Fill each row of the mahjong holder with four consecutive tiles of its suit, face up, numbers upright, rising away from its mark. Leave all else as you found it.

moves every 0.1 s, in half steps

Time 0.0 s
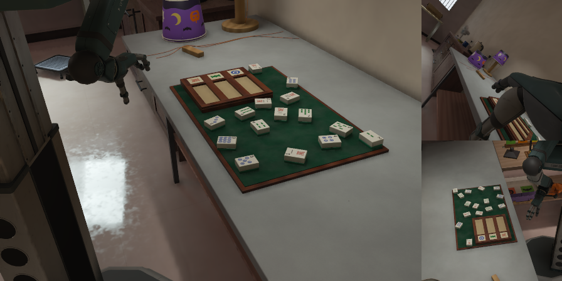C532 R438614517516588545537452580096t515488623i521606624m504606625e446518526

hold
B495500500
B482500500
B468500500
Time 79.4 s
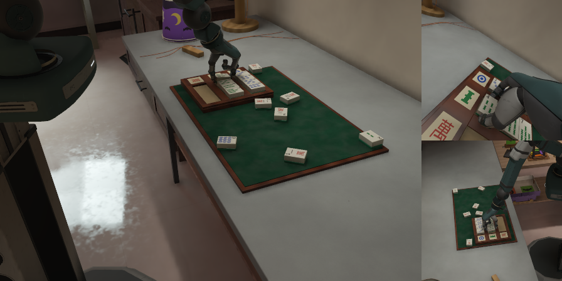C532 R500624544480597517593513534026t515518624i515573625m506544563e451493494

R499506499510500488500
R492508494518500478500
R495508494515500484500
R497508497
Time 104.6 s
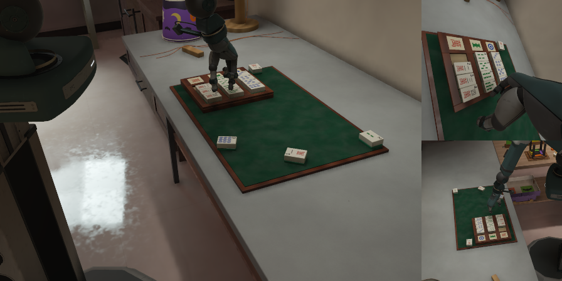C532 R501616505492593463558534574035t516513624i515581625m507544574e448482478

R559502405458424522500
R557504403465422527500m500500501
R556504402472420531500
R556502399480420535500
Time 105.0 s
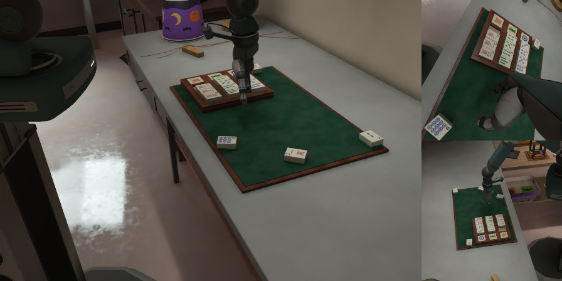C532 R513616483503580441501559580035t516513624i515581625m507544574e458489473

R556500399490420539500
R555500400499422540500
R556500402508424541500
R556500402515426543500
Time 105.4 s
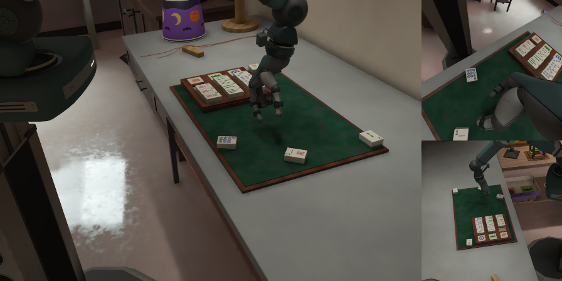C532 R526615461512584447441549564035t516513624i515581625m507544574e470500464

R555504403525430542500
R550516416528440536500
R542526431529452531500
R527530459521468519500
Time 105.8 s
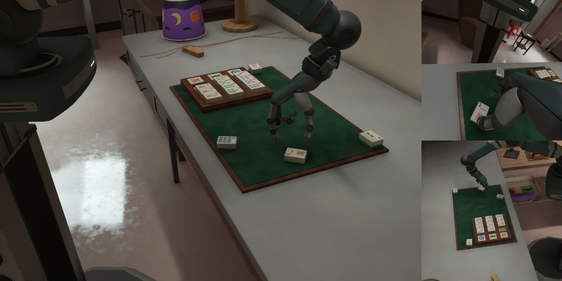C532 R536619444506595470410519540035t516513624i515581625m507544574e480520452

R513528482511484509500
R504516499504494504500
R501508504501498501500
hold
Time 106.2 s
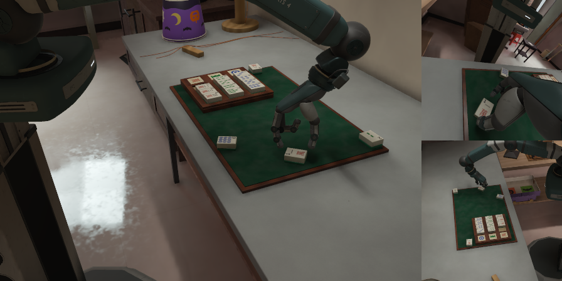C532 R537623443505596474408515536035t516513624i515581625m507544574e483528450

hold
R500500500
hold
R500502500
R504512502499500514500
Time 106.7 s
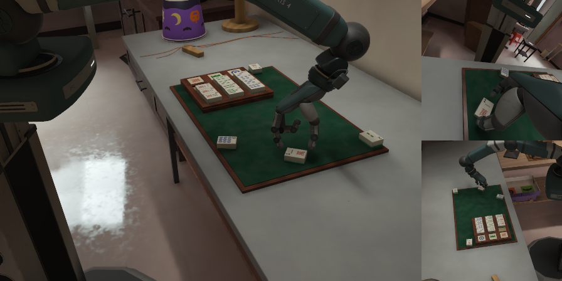C532 R537623443504596473408514536035t516513624i515581625m507544574e483528450

R507524502499500525500
R504532502499500520500
R500528500t500505500i500495500
R497514500
